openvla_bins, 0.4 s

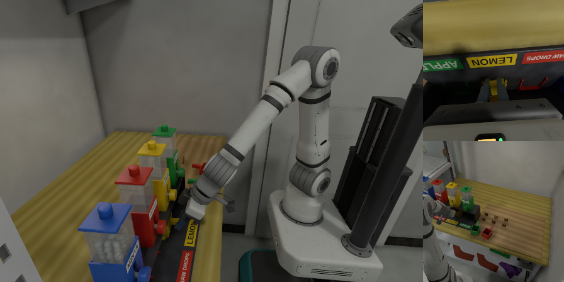R -94 243 650, -52 75 40, -7 43 -90, 13. Base. Camera 549, 2 -90 -43

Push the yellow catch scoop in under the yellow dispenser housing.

127 128 128 127 129 127 66 128 128 128
